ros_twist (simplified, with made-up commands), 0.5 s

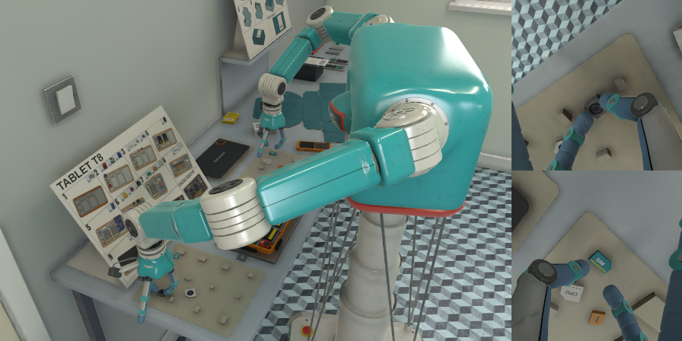R 342 -334 41, 0 0 -100, -95 30 0, 22, tips 0 -18 123, 92 0 112, 0 18 123, -96 0 108. L 527 301 17, -1 0 -100, 99 -11 -1, 13, tips 0 13 123, 96 0 108, 0 -14 123, -96 0 108. Base. Camera 195 958 837, 13 -81 -57, -99 -15 -1

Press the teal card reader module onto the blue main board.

right_twist: {linear: {x: 0.000, y: 0.000, z: 0.000}, angular: {x: 0.00, y: 0.00, z: 0.00}}
right_gripper: {position: 0.022}
right_thumb: {thumb_x: 0.000, thumb_y: 0.000, thumb_z: 0.000}
right_index: {index_x: 0.000, index_y: 0.000, index_z: 0.000}
right_middle: {middle_x: 0.000, middle_y: 0.000, middle_z: 0.000}
right_ring: {ring_x: 0.000, ring_y: 0.000, ring_z: 0.000}
left_twist: {linear: {x: 0.000, y: 0.000, z: 0.000}, angular: {x: 0.00, y: 0.00, z: 0.00}}
left_gripper: {position: 0.000}
left_thumb: {thumb_x: 0.000, thumb_y: -0.018, thumb_z: -0.008}
left_index: {index_x: -0.008, index_y: 0.000, index_z: 0.006}
left_middle: {middle_x: 0.000, middle_y: 0.023, middle_z: -0.011}
left_ring: {ring_x: 0.006, ring_y: 0.000, ring_z: 0.006}
cmd_vel: {linear: {x: 0.000, y: 0.000}, angular: {z: 0.000}}
